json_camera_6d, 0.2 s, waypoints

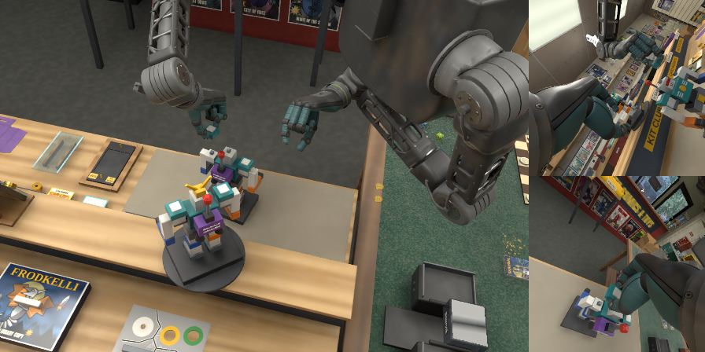R -124 -107 1072, 10 72 69, 49 -64 60, 13, tips 15 27 124, 15 66 125, 7 45 62, -11 43 56. L 66 -75 1032, -36 93 0, 70 27 66, 19, tips 15 -23 124, 15 -70 125, 6 -44 74, -10 -40 66. Base. Camera 979, 6 -66 -75
{"right": {"position": [-0.124, -0.107, 1.072], "rotation": [-0.865, -0.278, 0.418, 0.491, -0.636, 0.595], "gripper": 0.013, "thumb": [0.015, 0.027, 0.124], "index": [0.015, 0.066, 0.125], "middle": [0.007, 0.045, 0.062], "ring": [-0.011, 0.043, 0.056]}, "left": {"position": [0.066, -0.075, 1.032], "rotation": [-0.615, -0.232, 0.754, 0.703, 0.270, 0.657], "gripper": 0.019, "thumb": [0.015, -0.023, 0.124], "index": [0.015, -0.070, 0.125], "middle": [0.006, -0.044, 0.074], "ring": [-0.010, -0.040, 0.066]}, "base": [0.000, 0.000, 0.000]}

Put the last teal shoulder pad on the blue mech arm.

{"right": {"position": [-0.124, -0.082, 1.088], "rotation": [-0.905, -0.221, 0.365, 0.413, -0.669, 0.618], "gripper": 0.000, "thumb": [0.017, 0.043, 0.119], "index": [0.017, 0.051, 0.120], "middle": [0.007, 0.045, 0.063], "ring": [-0.010, 0.043, 0.056]}, "left": {"position": [0.066, -0.075, 1.032], "rotation": [-0.615, -0.233, 0.754, 0.704, 0.270, 0.657], "gripper": 0.019, "thumb": [0.014, -0.024, 0.125], "index": [0.015, -0.070, 0.125], "middle": [0.006, -0.044, 0.074], "ring": [-0.010, -0.040, 0.067]}, "base": [0.000, 0.000, 0.000]}
